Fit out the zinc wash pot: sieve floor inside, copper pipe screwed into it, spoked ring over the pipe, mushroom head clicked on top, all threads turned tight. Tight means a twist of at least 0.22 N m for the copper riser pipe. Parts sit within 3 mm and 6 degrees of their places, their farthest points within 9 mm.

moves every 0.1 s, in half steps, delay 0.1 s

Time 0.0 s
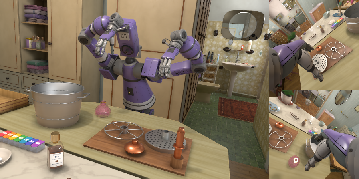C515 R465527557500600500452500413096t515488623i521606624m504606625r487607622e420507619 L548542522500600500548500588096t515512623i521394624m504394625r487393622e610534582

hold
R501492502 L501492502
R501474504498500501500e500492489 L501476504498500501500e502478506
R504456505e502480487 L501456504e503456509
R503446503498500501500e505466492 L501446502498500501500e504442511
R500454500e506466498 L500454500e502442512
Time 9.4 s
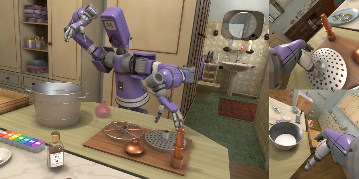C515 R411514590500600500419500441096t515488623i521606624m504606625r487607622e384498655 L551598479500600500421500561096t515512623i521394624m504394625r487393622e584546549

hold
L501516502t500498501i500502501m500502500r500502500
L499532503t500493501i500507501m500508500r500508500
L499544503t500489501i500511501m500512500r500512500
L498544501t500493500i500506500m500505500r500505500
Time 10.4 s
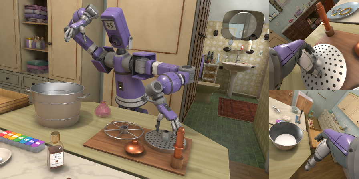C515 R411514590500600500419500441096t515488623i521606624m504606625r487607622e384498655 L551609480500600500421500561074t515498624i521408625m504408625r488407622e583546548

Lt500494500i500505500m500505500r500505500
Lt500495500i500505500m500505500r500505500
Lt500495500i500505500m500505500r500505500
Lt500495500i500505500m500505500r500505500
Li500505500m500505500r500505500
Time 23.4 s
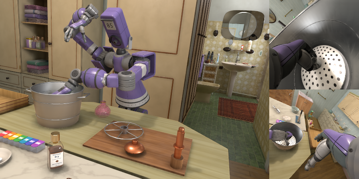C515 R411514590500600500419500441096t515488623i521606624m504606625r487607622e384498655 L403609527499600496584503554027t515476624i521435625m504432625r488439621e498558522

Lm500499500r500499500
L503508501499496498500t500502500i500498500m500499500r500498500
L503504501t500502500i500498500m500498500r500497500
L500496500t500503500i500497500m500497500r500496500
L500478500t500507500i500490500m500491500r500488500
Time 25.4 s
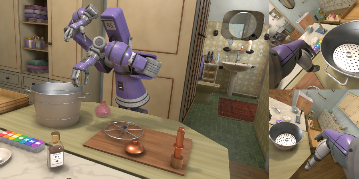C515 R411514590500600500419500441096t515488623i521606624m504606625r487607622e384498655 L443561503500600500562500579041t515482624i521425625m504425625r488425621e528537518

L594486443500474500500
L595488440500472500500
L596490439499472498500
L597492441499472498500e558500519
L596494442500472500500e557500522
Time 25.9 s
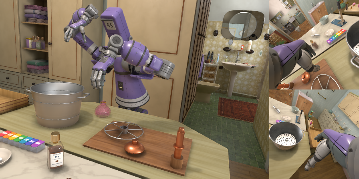C515 R411514590500600500419500441096t515488623i521606624m504606625r487607622e384498655 L468558487500600500541500591041t515482624i521425625m504425625r488425621e546538522

L597496441500472500500
L596496442499472498500
L596502442501472497500
L595502440500472500500
L599504440500472500500
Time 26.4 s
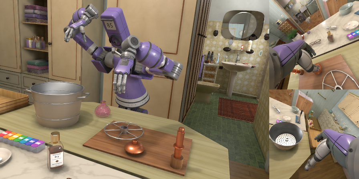C515 R411514590500600500419500441096t515488623i521606624m504606625r487607622e384498655 L494557471500600501516499599041t515482624i521425625m504425625r488425621e558539527

L597506441499472498500
L599506440499472498500
L596508439499472498500
L597512441500472500500
L596514442498474501500
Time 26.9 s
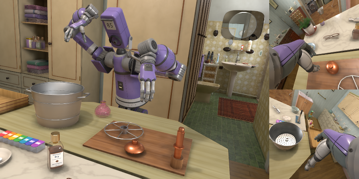C515 R411514590500600500419500441096t515488623i521606624m504606625r487607622e384498655 L520559455500600501490499600041t515482624i521425625m504425625r488425621e564541531

L594516443497476499500e502498499
L595520440499476498500e496492498
L589522443499478498500
L584526446497480499500
L573530455497486499500
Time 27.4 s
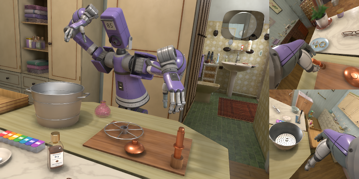C515 R411514590500600500419500441096t515488623i521606624m504606625r487607622e384499655 L545564440500600501469499595041t515482624i521425625m504425625r488425621e563540530

L554530466499492498500
L535528477
L518524487
L506516494
hold
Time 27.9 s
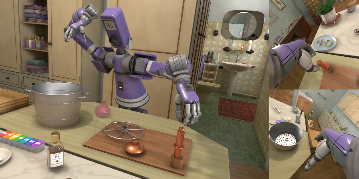C515 R411514590500600500419500441096t515488623i521606624m504606625r487607622e384499655 L556571434500600501464499593041t515482624i521425625m504425625r488425621e560541528

hold
hold
hold
L499514498498500501500
L499530498t500498500i500502500m500503500r500502500
L499548498i500501500m500501500
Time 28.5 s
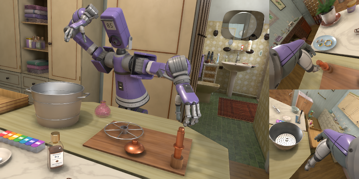C515 R411514590500600500419500441096t515488623i521606624m504606625r487607622e384498655 L556573433500600500464500593041t515482624i521425625m504425625r488425621e561542528

L499556498t500493499i500504499m500502499r500504500
L500554500t500496500i500503500m500503500
L500542500t500498500i500501500m500502500r500504500
L500528500t500494499i500504500m500503500r500504500
L500516500t500498500i500503500m499504500r500504500
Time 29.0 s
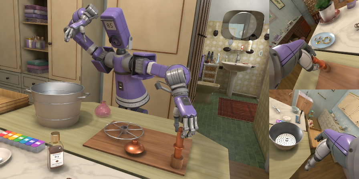C515 R411514590500600500419500441096t515488623i521606624m504606625r487607622e384499655 L555585433500600500464500593033t515477624i521429625m505428625r488430621e563546529

L500508500t500497500i500504500m499505500r500505500
Lt500499501i500503500m500505500r500504500
Lt500498500i500503500m500505500r500504500
Lt500502500i500504500m500502500r500505500
Lm500499500
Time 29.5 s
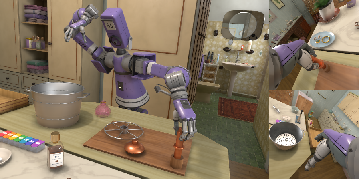C515 R411514590500600500419500441096t515488623i521606624m504606625r487607622e384498655 L555588433500600500464500593024t515473624i521434625m504434625r488436621e563546530

Li500504500r500505500
Li500504500m500499500r500505500
Lt500495499i500501499m500503499r500499500
Lt501491499i500502499m500504499r500498500
hold
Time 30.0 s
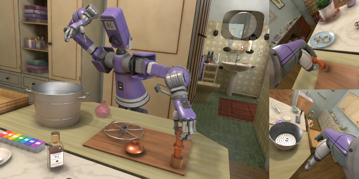C515 R411514590500600500419500441096t515488623i521606624m504606625r487607622e384499655 L555588433500600500464500593025t515476624i521438625m504434625r488443621e563546530

Lt501492499i499504499
Lt500491498i499506498m500504499
Lt500490498i499507498
Lt500490497
Lt501488497i500508498m501505498r500502500
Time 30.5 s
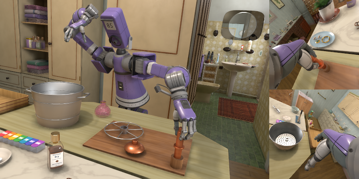C515 R411514590500600500419500441096t515488623i521606624m504606625r487607622e384499655 L555588433500600500464500593022t515473624i521437625m504435625r488440622e563546530

hold
hold
L500480500
L498458501
L495430503
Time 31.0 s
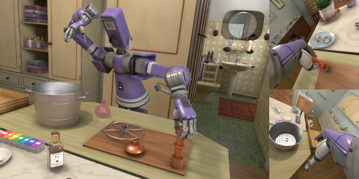C515 R411514590500600500419500441096t515488623i521606624m504606625r487607622e384499655 L555585433500600500464500593021t515473624i521437625m504435625r488442621e563546529

L487412510m500506499
L464410521t501486496i499509497m500506498
L438418536500502500500t501484496i499510497m500507498
L423432547t501483495e504484502
L418440550501504502500e502482503
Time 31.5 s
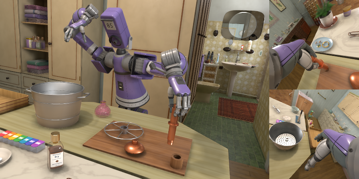C515 R411514590500600500419500441096t515488623i521606624m504606625r487607622e384498655 L546564439500600499465501594021t515473624i521438625m504436625r488442621e562541529

L417446551501504502500
L412450552500506500500
L409452554502506499500
L410456555503506501500
R500500500 L408458556501506502500
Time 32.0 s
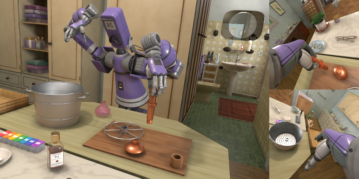C515 R411514590500600500419500441096t515488623i521606624m504606625r487607622e384498655 L524550452500600499469501595021t515472624i521437625m504436626r488442621e560538528

L408460556500506500500e465478484
L407462555502506499500e459474485
L405464556503506501500e450472483
L408466556501506502500e451472484
L408470556500506500500e452466489
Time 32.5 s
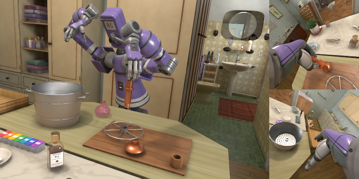C515 R411514590500600500419500441096t515488623i521606624m504606625r487607622e384498655 L499540467499600499474500596021t515472624i521437625m504436626r488442621e550532524

Re499498503 L406472557500506500500e450452497
L403472559502506499500e448442503
L404478558502506499500e449438509
L404476558501506502500e445434514
L406480557501506502500e443438517
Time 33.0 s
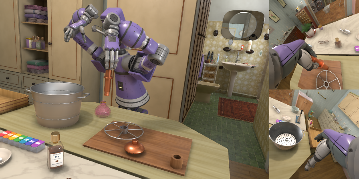C515 R411514590500600500419500441096t515488623i521606624m504606625r487607622e384499655 L474533483500600499479501598021t515472624i521437625m504436626r488442621e537519524

L403486559501506502500e435442520
L404490558500506500500e432454519
L406494557500506500500e427466517
L403500559500506500500e423474520
L402506558501506502500e423472527
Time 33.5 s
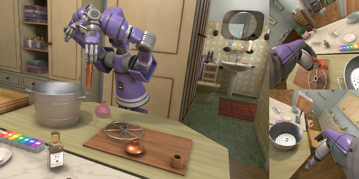C515 R411514590500600500419500441096t515488623i521606624m504606625r487607622e385498655 L449531498500600500484500599021t515472624i521437625m504436626r488442621e519506529

L404510558501506502500e424478528
L406518557500506500500t500484496m501508497e420492526
L408530556500506500500e421504523
L410540553498506501500e423512522
L417552551e427518522
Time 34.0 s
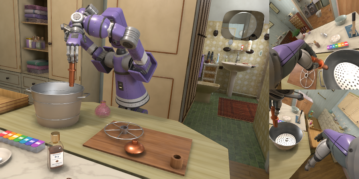C515 R411514590500600500419500441096t515488623i521606624m504606625r487607622e384498655 L424536514500600500489500599021t515473624i521438625m504436626r488442621e498502535

L427564545500504500500e434526518
L437580539e446534511
L448592530e454542504
L462594522e468538500
L476590514
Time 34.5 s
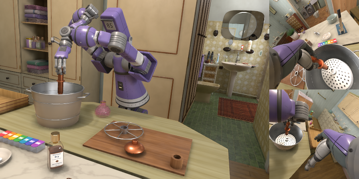C515 R411514590500600500419500441096t515488623i521606624m504606625r487607622e384498655 L407556524500600500492500600021t515473624i521438625m504436626r488442621e481510540

L489572509
L496554505
L498534501
L500520500
hold
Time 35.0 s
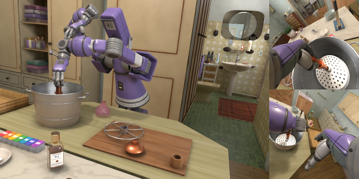C515 R411514590500600500419500441096t515488623i521606624m504606625r487607622e384499655 L404571526500600500492500600021t515473624i521438625m504436626r488442621e477517538

hold
hold
hold
L500500500
L501504497
L501508497
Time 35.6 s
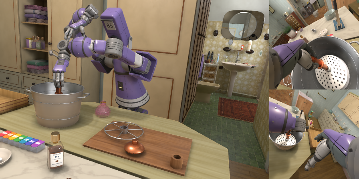C515 R411514590500600500419500441096t515488623i521606624m504606625r487607622e384499655 L404572526500600500492500600021t515473624i521438625m504436626r488442621e477518538

L502508499
L502508499
L500510500
L500510500t501483495i500509497m500508496
L501510502
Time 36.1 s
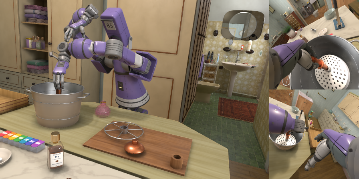C515 R411514590500600500419500441096t515488623i521606624m504606625r487607622e384499655 L404575525500600500492500600021t515473624i521438625m504436626r488442621e477519537

L500510500
L500510500
L500510500
L500510500
L500508500
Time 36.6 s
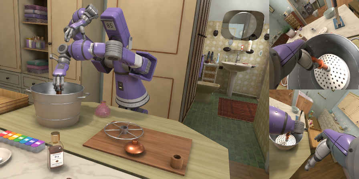C515 R411514590500600500419500441096t515488623i521606624m504606625r487607622e384499655 L404577525500600500492500600020t515472624i522438625m504436625r488442621e476521537

L500500500
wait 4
L500500500
L500500500500502500500
L500502500500518500500
L500506500500540500500
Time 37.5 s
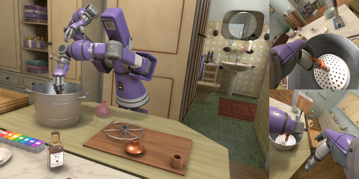C515 R411514590500600500419500441096t515488623i521606624m504606625r487607622e384499655 L404577525500600500492500600020t515472624i522438625m504436625r488442621e476521537

L501508502500572500500
L501510502500600500500e581504452
L501510502502614499500e593514450
L501510502502618499500e585530455
L503510501502614499500e573540462
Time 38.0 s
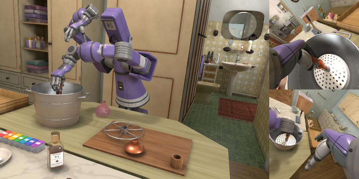C515 R411514591500600500419500441096t515488623i521606624m504606625r487607622e384498655 L404578526500600500557500582020t516472624i522438625m504436624r488442621e492522527

L503510501501604502500e551542472
L502510499501600502500e530546480
L501510497502596499500e509550488
L501510497502598499500e486566492
L501510497501600502500e461582500
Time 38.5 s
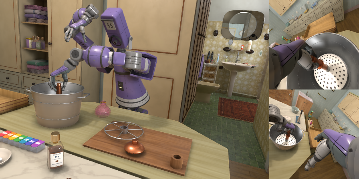C515 R411514591500600500419500441096t515488623i521606624m504606625r487607622e384498655 L405578527501600500600499501020t516473624i522438625m504436624r488442621e503532521

L501510497503606501500t500485496i499507498m500506498e436570514
L501510497503598501500t500494498i500503499m500502499
L500510500502586499500t500501500i500499500m500499500
L500510500500554500500r500499500
L498508501500524500500t499502500i500498500m500498500r500497500
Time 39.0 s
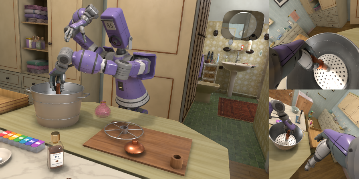C515 R411514590500600500419500441096t515488623i521606624m504606625r487607622e384499654 L405578526500600500567500426022t517473624i522437625m504436624r488442621e488544525

Lt499502500i500498500m500497500r500496500
Lt499504500i500495500m500495500r500494500
Lt498506500i500492500m500493500r500489500
Lt499504500i500492500m500494501r500489500
Lr500491500
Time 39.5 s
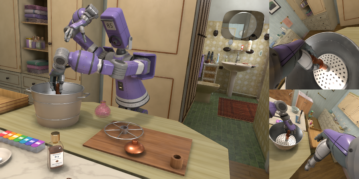C515 R411514590500600500419500441096t515488623i521606624m504606625r487607622e384499655 L405579526500600500559500419032t516478624i522432625m504431624r488435621e484544527

L500500500498494497500i499498501
L500494500487478489500
L497490499479456480500t499500500m500499500
L496492500480426474500e516458495
L494500501484406472500e507456500
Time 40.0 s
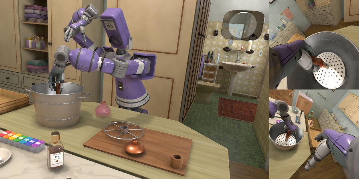C515 R411514590500600500419500441096t515488623i521606624m504606625r487607622e384498655 L405578526509599493571489430038t515480624i521427626m504427625r488426622e486541526

L491502501487398470500
L489502497493394469500
L490502494500392468500e456466533
L493500492503396473500e461472532
L498500492503394485500e485480518
